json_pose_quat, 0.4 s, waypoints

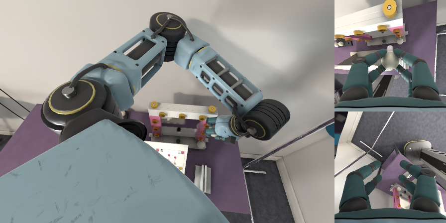R 464 -261 1120, 0 0 -100, -100 9 0, 39, tips 18 -27 131, 19 28 131, -19 27 131, -19 -27 131. L 370 133 1074, 8 36 -93, 62 -75 -24, 12, tips 19 14 131, 19 -15 131, -19 -15 131, -19 16 130. Base. Head 52 56. Camera 98 55 1539, 34 44 -83, 79 -61 0
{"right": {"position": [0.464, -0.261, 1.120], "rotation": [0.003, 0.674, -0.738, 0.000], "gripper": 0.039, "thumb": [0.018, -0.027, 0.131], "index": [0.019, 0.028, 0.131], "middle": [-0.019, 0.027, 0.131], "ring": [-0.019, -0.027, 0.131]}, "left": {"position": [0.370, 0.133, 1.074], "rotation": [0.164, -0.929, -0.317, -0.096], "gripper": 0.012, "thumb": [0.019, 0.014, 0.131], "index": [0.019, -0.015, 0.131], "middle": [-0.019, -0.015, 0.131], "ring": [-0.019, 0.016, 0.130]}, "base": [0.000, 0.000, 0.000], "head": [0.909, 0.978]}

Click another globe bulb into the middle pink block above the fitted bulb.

{"right": {"position": [0.463, -0.262, 1.120], "thumb": [0.018, -0.028, 0.131], "index": [0.019, 0.027, 0.131], "middle": [-0.019, 0.028, 0.131], "ring": [-0.019, -0.028, 0.131]}, "left": {"position": [0.379, 0.112, 0.960], "rotation": [0.230, -0.870, -0.334, -0.281], "gripper": 0.000, "thumb": [0.019, 0.004, 0.127], "index": [0.020, 0.000, 0.125], "middle": [-0.018, 0.000, 0.125], "ring": [-0.018, 0.001, 0.124]}, "head": [0.906, 0.978]}
